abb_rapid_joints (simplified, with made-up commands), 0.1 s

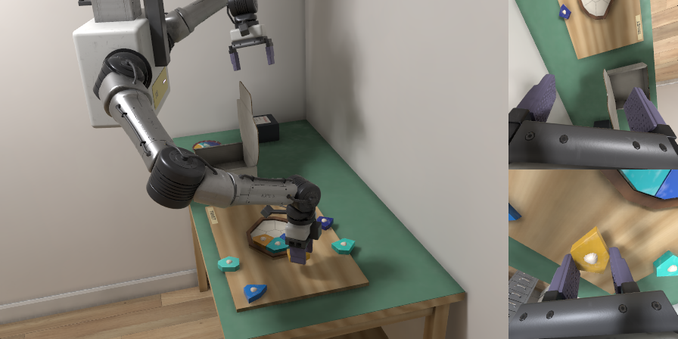R joints 58 60 -85 93 72 -68 56, 482 -398 75, 0 0 -100, 37 93 0, 42. L joints 116 27 -93 125 -75 71 -5, 369 10 456, 13 -24 -96, -96 20 -18, 94. Torso joints 511. Base. Camera 437 -1509 877, -5 89 -45, 100 3 -5
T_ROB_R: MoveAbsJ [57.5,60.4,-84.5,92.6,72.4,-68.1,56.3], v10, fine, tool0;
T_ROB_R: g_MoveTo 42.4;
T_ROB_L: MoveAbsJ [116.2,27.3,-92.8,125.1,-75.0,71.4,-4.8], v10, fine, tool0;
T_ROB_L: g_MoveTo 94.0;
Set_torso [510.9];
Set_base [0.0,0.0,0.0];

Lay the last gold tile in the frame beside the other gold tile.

T_ROB_R: MoveAbsJ [58.3,61.2,-84.8,96.7,71.7,-69.4,51.5], v200, fine, tool0;
T_ROB_R: g_MoveTo 33.9;
Set_base [-0.2,-0.1,0.0];
